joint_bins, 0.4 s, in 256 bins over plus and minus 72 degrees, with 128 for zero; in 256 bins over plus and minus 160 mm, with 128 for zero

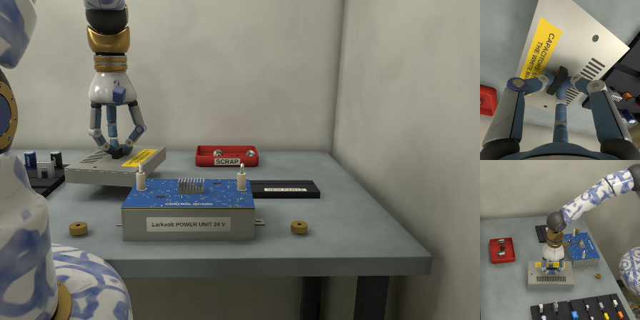R joints -11 36 10 89 -7 56 -75, 548 159 77, 1 0 -100, -15 99 0, 8, tips 0 -18 146, 7 6 143, -6 6 143. Torso joints 468. Base. Camera -151 -278 274, 93 25 -26, 26 -97 2

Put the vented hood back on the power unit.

125 107 110 141 140 135 174 0 128 128 128 129 128 128 126 127 128 128 128 128 128
